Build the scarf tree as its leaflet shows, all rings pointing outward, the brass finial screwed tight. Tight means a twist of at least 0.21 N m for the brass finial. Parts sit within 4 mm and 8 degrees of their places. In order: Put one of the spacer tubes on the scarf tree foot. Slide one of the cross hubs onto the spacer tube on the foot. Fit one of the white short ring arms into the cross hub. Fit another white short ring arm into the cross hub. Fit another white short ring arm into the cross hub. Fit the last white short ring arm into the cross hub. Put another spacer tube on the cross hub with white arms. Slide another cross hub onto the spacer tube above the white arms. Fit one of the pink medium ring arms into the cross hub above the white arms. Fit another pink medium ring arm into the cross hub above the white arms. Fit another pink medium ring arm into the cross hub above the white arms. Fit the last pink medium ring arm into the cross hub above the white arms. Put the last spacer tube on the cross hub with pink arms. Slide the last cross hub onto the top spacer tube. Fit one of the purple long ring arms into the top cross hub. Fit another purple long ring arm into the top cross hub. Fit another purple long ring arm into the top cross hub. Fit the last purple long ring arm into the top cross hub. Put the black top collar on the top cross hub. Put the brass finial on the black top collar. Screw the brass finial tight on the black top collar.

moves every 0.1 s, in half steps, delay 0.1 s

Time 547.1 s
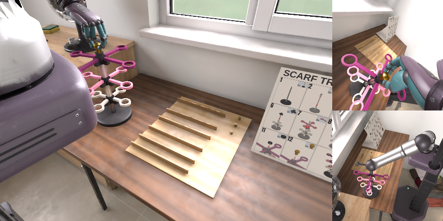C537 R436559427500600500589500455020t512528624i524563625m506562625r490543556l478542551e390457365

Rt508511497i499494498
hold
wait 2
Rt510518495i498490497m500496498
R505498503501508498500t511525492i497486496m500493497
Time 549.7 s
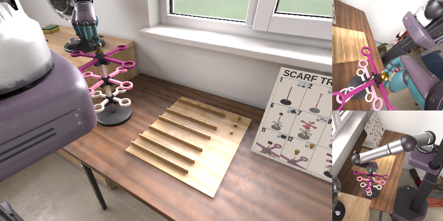C537 R435559427499600499518499402018t509527624i523564626m506558624r490543556l478542551e403466380

R509494500t505485500i500516500m500519500r500500503l500499502
R507476499t507484500m500523500r500499504l501498505
R508454497503496499500t506488500i501509500m500515501r500498507l500499504
R526440489503480499500t502498500r500499504
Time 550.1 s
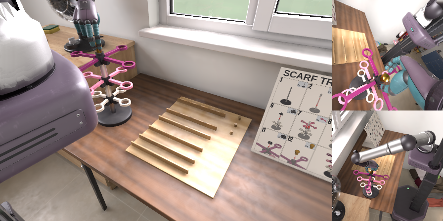C537 R436557427500600499518499402050t514513624i523578626m506578624r490542559l478540554e403466380

R551438479502460501500m500499501r500501503l501499503
R585448467500436500500t499503500r500500502
R607460459500418500500r500500502l501499503
R621470453499408497500
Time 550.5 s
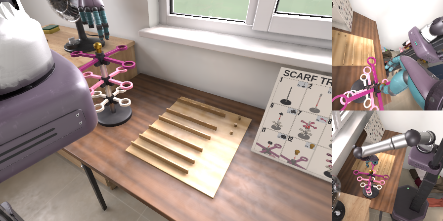C537 R445547424499600501542501409051t515513624i524579626m506580625r490541564l479539558e403458375

R624472452499404497500r500500502
R612476457499412497500l500500501
R594480461501426498500r500499501
R571484471501444498500
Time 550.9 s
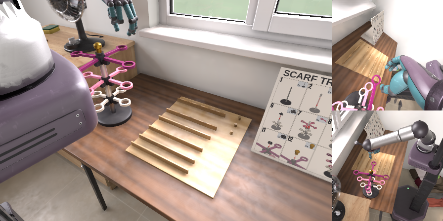C537 R465543417499600500582501442050t515514624i524579626m506579625r490541566l479539559e404446365

R550490478501460498500
R529494488
R513496493501490498500
hold
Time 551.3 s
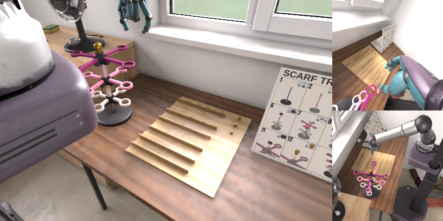C537 R473542413500600500592500462050t515514624i524579626m506579625r490540566l478539560e407439360

hold
R502498496500500500500
hold
hold
hold
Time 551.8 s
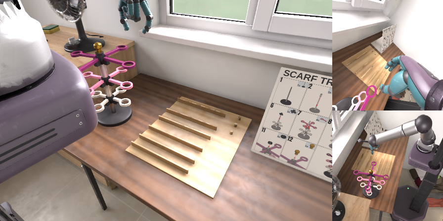C537 R474541413500600500593500463050t515514624i524579626m506579625r490540566l478539560e408439360

hold
hold
hold
hold
